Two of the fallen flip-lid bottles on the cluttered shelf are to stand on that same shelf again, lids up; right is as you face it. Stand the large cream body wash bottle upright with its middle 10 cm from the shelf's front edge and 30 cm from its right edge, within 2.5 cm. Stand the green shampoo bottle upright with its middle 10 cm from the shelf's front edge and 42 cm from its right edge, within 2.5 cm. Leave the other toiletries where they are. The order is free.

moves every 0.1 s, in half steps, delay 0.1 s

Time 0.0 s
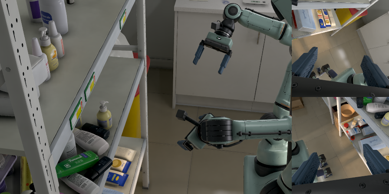C537 R556715579456567440414489551094e647700587 L534716491480567572567456560094e618692460

hold
R500492500e497490492 L500492500
R497476500e493468478 L497476500e499482489
R497456500e487446467 L497456500e499464483
R494442500502500501500e485432463 L494442500500500503500e499452480
R494442500e486430464 L494442500e501448487
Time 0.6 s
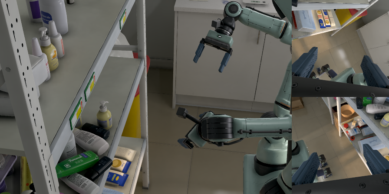C537 R556709579456567440414489551094e645694583 L534710491479566572567456560094e618688458

R497454500500500500500e488438465 L497454500500500500500e501452493
R503474500e491458471 L503474500e502470494
R506490500498500499500e494476479 L506490500500500497500
hold
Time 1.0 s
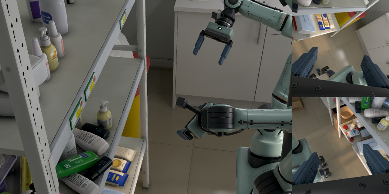C537 R556703579456567440414489551094e644686578 L533704491479566572567457560094e618682457

hold
hold
hold
hold
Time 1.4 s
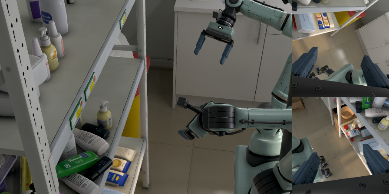C537 R557704579456567440414489551094e644686578 L534704491480567572567456560094e618682457

L492508501500496503500
L486520501499490507500
L470540503499482513500
L454560507500472518500
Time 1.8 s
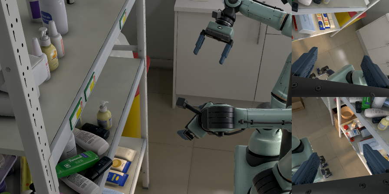C537 R556704579456567440414489551094e644686578 L532707491475566571566458563094e620683457

L438576510501466523500
L431584509502460525500
L425584509502458525500
L423584509503456524500
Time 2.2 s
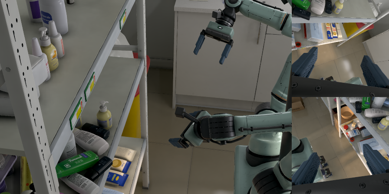C537 R556704579456567440414489551094e644686578 L522719493454561565558465574094e623683460

L417584510503454521500
L412582513503454521500
L405578515503452518500
L399572518504452517500
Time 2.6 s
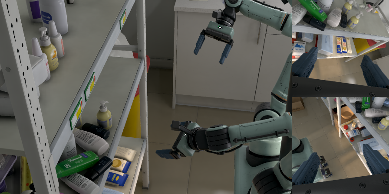C537 R556703579456567440414489551094e644686578 L510730495436555554544469584094e620682459

L399564518502454513500
R498500499 L402556518502456507500
L399552521500456503490
L390544528499456502500
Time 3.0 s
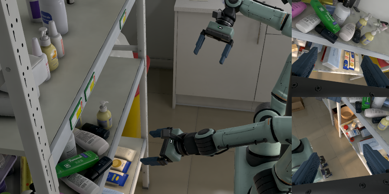C537 R556703579456567440414489551094e644686578 L495740498422549538525469592094e603682449

L382538535498454499478
L376528538497452497500
L379524538495450493500
L386518536494450489500
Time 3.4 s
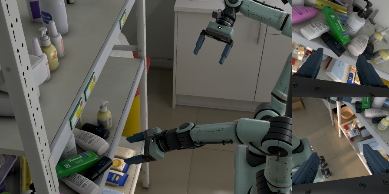C537 R556704579456567440414489551094e644686578 L474746503415550514498471596072e577685452

L396514534491450486500
L407510530489452485500
L418508529488454484500
L427506526485454484500
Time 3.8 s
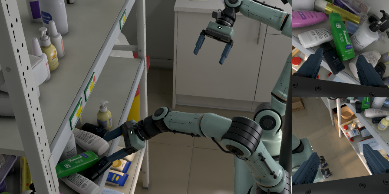C537 R556704579456567440414489551094e644686578 L460747507418556492475476594072e556692462

L434504524485454484500
L439504521482456484500
L446502519481456486500
L453502517481458486500
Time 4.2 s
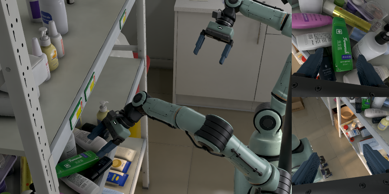C537 R556704579456567440414489551094e644686578 L450748511428561468451487586072e542703478

L461500517482462487500
L471500512487470491500
L482498508491480495500
hold
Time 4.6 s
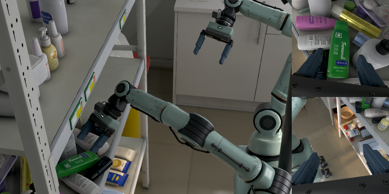C537 R556704579456567440414489551094e644686578 L443748513441562449434499575072e535717495

L496498499497496500500
L498498499
hold
hold
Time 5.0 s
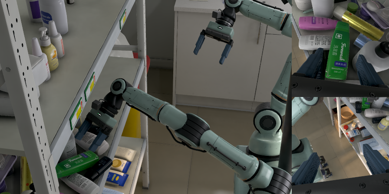C537 R556703579456567440414489551094e644686578 L443748513442562447433500574072e535719497

L497506497
L492516493
L485532487
L479546482500498500500
L476552479
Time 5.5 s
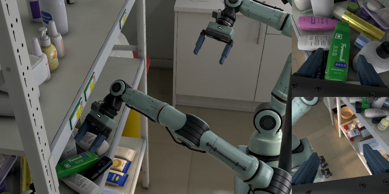C537 R556704579456567440414489551094e644686578 L441752512442562447432500574072e533720496

L474554478
L476548476
L477542477
L480536480
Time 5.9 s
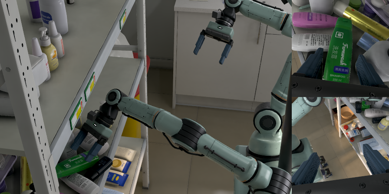C537 R556704579456567440414489551094e644686578 L438759509442562446432500573072e531723494

L482532481
L485524487
L488518489
hold
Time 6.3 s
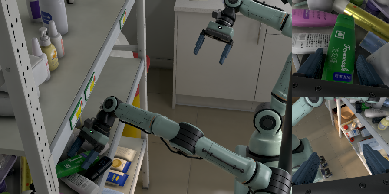C537 R556703579456567440414489551094e644686578 L435764506442562446432500573072e530725493

hold
hold
L500500500499500502482
hold
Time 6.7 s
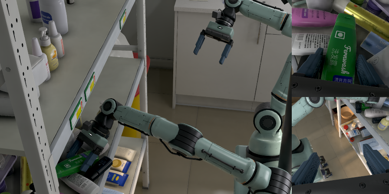C537 R556703579456567440414489551094e644686578 L435764505442562446432500573072e529726493

hold
L500500500500500500500
hold
hold
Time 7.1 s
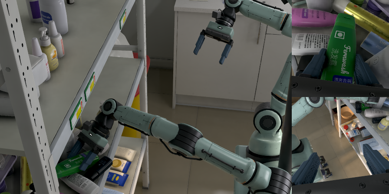C537 R556704579456567440414489551094e644686578 L435765505442561446432500573059e529726493

hold
hold
L503490503
L505480504
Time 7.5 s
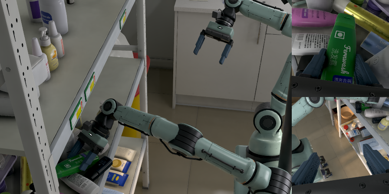C537 R556703579456567440414489551094e644686578 L435765505442561446432500573059e529726493

L509458508
L514438512
L524422521502504501500
L535418530500510503500
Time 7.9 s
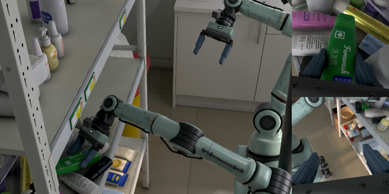C537 R556703579456567440414489551094e644686578 L436757507442561446432500573059e531723494

L552422543500520506500
R500500500 L566432552501530508500
R494502498498500499500 L575442560504538511500
R486506495495502496500 L578450563502544513500
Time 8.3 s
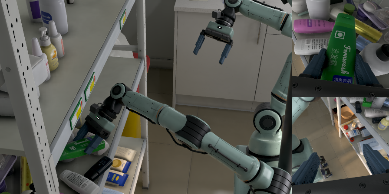C537 R556704579456567440414489551094e643686578 L445746514433559455443497582059e538710488

R468512494491504492500 L573460559502546513500
R451520489486506488500 L566468555502548513500
R432528486482508481500 L554478548504546514500
R420532482479510479500 L544484544502546515500
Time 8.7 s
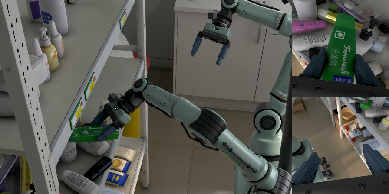C537 R550706578458566437415497553094e638685580 L455740523420554474465492593059e547699479

R411536480474512478500 L535490539502546515500
R408536480474512478500 L531496535502548515500
R407538479474512478500 L526500531502548515500
R407536479474512478500 L523504528501548517500
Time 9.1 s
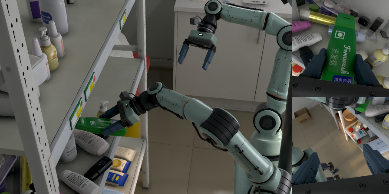C537 R536711575463562431419515557094e626684584 L460739529412547497490489599059e553694471

R407538479474514478500 L519506527501546517500
R407536479474514478481 L517508526501546517500
R405538478476512476500 L517510526502546515500
R405536478476512476500 L520510526502546515500
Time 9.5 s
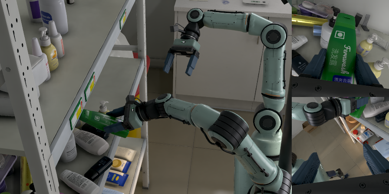C537 R521717572465557425426533559075e612685588 L463740533410538519516489598059e557692465

R405536478476512476500 L524510527504546517500
R405536481474512478500 L527510529503546518500
R405536481474512478500 L533506532501546517500
R405536481474514478500 L539504537501548517500
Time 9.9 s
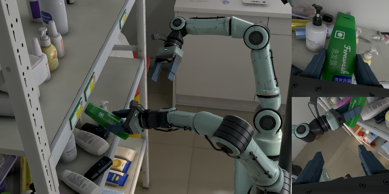C537 R509722569467552421434548558075e597688591 L466742537413531539537489592059e558692459

R405536481474514478500 L547500541501548517500
R407536479474514478500 L552498543502548515500
R414532483476512479500 L557496545502546515500
R424528484479510482500 L558494543502542515500
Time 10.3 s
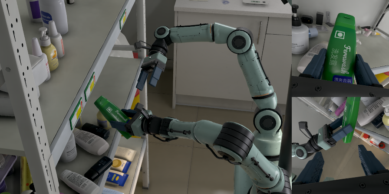C537 R492728565468544416446565554075e583695593 L474742544425523562562493578059e557694454

R441522488483508485500 L551494536502534513500
R460516491488506489500 L539494529502526510500
R477508496 L522494517
hold
